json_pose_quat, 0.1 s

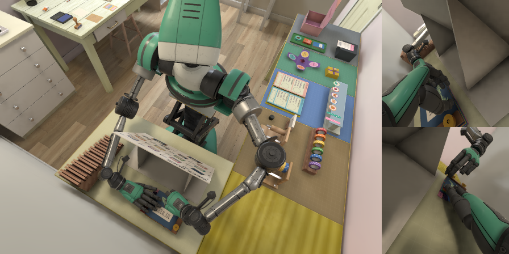R 571 84 773, -6 38 -92, -7 92 38, 30, tips 55 104 75, 28 144 97, 4 154 102, -17 145 97, -40 123 85. L 515 226 852, -7 -11 -99, 10 99 -11, 31, tips 14 -24 125, 24 -70 125, 6 -70 125, -10 -40 66, -21 -39 60. Base. Camera 620 309 1739, -44 -23 -87, -54 84 5
{"right": {"position": [0.571, 0.084, 0.773], "rotation": [0.023, 0.038, -0.980, -0.195], "gripper": 0.030, "thumb": [0.055, 0.104, 0.075], "index": [0.028, 0.144, 0.097], "middle": [0.004, 0.154, 0.102], "ring": [-0.017, 0.145, 0.097], "little": [-0.040, 0.123, 0.085]}, "left": {"position": [0.515, 0.226, 0.852], "rotation": [0.035, -0.054, -0.996, 0.055], "gripper": 0.031, "thumb": [0.014, -0.024, 0.125], "index": [0.024, -0.070, 0.125], "middle": [0.006, -0.070, 0.125], "ring": [-0.010, -0.040, 0.066], "little": [-0.021, -0.039, 0.060]}, "base": [0.000, 0.000, 0.000]}

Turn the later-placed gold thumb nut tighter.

{"right": {"position": [0.567, 0.081, 0.755], "rotation": [0.034, 0.043, -0.987, -0.151], "gripper": 0.014, "thumb": [0.055, 0.104, 0.074], "index": [0.027, 0.142, 0.099], "middle": [0.002, 0.132, 0.120], "ring": [-0.010, 0.136, 0.107]}, "left": {"position": [0.493, 0.234, 0.851], "rotation": [0.034, -0.054, -0.996, 0.057], "gripper": 0.032, "thumb": [0.015, -0.024, 0.125], "ring": [-0.010, -0.040, 0.067]}}
